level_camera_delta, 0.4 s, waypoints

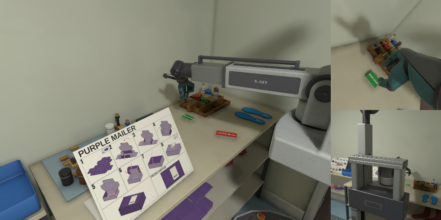R 101 518 1166, 1 100 0, 48 0 88, 35, tips 15 22 122, 24 73 123, 6 72 122, -9 31 78, -18 32 70. Base. Camera 675, -1 46 89, 100 2 0

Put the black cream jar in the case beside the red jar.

R504496494500500500501t500500500i500500500r500500499l500500501 B493569499
